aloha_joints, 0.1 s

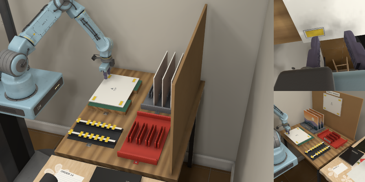R joints -77 61 -33 103 47 39 -4, 364 415 66, 3 0 -100, 3 -100 0, 40. Torso joints 580. Base. Camera 1089 -1114 1181, -27 75 -60, 95 31 -4
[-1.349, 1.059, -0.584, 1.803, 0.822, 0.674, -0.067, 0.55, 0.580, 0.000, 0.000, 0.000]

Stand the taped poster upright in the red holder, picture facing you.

[-1.391, 0.991, -0.583, 1.935, 0.919, 0.473, -0.144, 0.29, 0.581, 0.000, 0.000, 0.000]
